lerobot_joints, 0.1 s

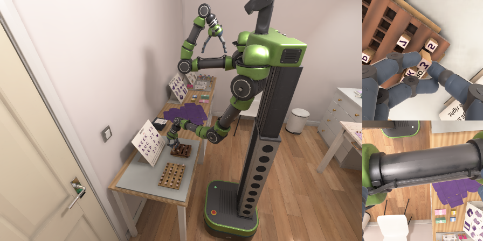R joints -2 78 129 -1 113 1, 267 -215 1587, 0 0 -100, 100 0 0, 126, tips 0 -75 146, 12 74 147, -12 74 147. L joints -33 15 69 -35 -69 -111, 529 -7 882, -6 0 -100, 89 46 -5, 0, tips 0 13 145, 12 -10 144, -12 11 129. Torso joints 790. Base. Camera 211 986 1831, 20 -81 -56, -98 -22 -3
{"right_j1.pos": -1.8, "right_j2.pos": 77.8, "right_j3.pos": 129.4, "right_j4.pos": -1.2, "right_j5.pos": 112.9, "right_j6.pos": 0.9, "right_grip.pos": 100, "right_thumb_x.pos": 0.0, "right_thumb_y.pos": -74.8, "right_thumb_z.pos": 145.6, "right_index_x.pos": 11.5, "right_index_y.pos": 73.6, "right_index_z.pos": 146.7, "right_middle_x.pos": -11.5, "right_middle_y.pos": 73.6, "right_middle_z.pos": 146.7, "left_j1.pos": -33.4, "left_j2.pos": 15.4, "left_j3.pos": 69.0, "left_j4.pos": -35.3, "left_j5.pos": -69.3, "left_j6.pos": -111.3, "left_grip.pos": 0, "left_thumb_x.pos": 0.0, "left_thumb_y.pos": 13.1, "left_thumb_z.pos": 145.1, "left_index_x.pos": 11.5, "left_index_y.pos": -10.4, "left_index_z.pos": 144.2, "left_middle_x.pos": -11.5, "left_middle_y.pos": 10.5, "left_middle_z.pos": 128.7, "t1.pos": 789.6, "forward.pos": 0.0, "left.pos": 0.0, "turn_left.pos": 0.0}

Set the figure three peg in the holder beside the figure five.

{"right_j1.pos": -1.8, "right_j2.pos": 77.8, "right_j3.pos": 129.4, "right_j4.pos": -1.2, "right_j5.pos": 112.9, "right_j6.pos": 0.9, "right_grip.pos": 100, "right_thumb_x.pos": 0.0, "right_thumb_y.pos": -74.8, "right_thumb_z.pos": 145.6, "right_index_x.pos": 11.5, "right_index_y.pos": 73.6, "right_index_z.pos": 146.8, "right_middle_x.pos": -11.5, "right_middle_y.pos": 73.6, "right_middle_z.pos": 146.8, "left_j1.pos": -33.6, "left_j2.pos": 15.6, "left_j3.pos": 68.8, "left_j4.pos": -35.4, "left_j5.pos": -69.1, "left_j6.pos": -110.8, "left_grip.pos": 0, "left_thumb_x.pos": 0.0, "left_thumb_y.pos": 6.6, "left_thumb_z.pos": 142.8, "left_index_x.pos": 11.5, "left_index_y.pos": -4.1, "left_index_z.pos": 141.6, "left_middle_x.pos": -11.5, "left_middle_y.pos": 12.1, "left_middle_z.pos": 128.3, "t1.pos": 789.6, "forward.pos": 0.0, "left.pos": 0.0, "turn_left.pos": 0.0}
